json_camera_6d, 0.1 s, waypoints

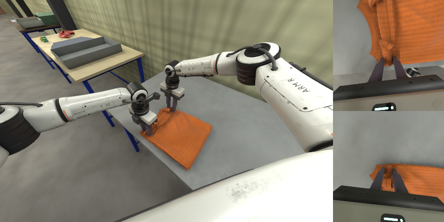R 31 -17 693, 1 67 74, 78 47 -42, 30. L -101 106 584, 1 66 75, 78 46 -42, 32. Base. Head -17 49. Camera 1339, 0 -66 -75
{"right": {"position": [0.031, -0.017, 0.693], "rotation": [0.630, -0.581, 0.516, 0.777, 0.466, -0.424], "gripper": 0.030}, "left": {"position": [-0.101, 0.106, 0.584], "rotation": [0.623, -0.592, 0.512, 0.783, 0.463, -0.417], "gripper": 0.032}, "base": [0.000, 0.000, 0.000], "head": [-0.300, 0.850]}

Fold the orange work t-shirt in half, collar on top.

{"right": {"position": [0.017, -0.025, 0.702], "rotation": [0.630, -0.579, 0.518, 0.777, 0.456, -0.434], "gripper": 0.030}, "left": {"position": [-0.116, 0.099, 0.592], "rotation": [0.622, -0.592, 0.513, 0.783, 0.452, -0.428], "gripper": 0.032}, "base": [0.000, 0.000, 0.000], "head": [-0.283, 0.850]}
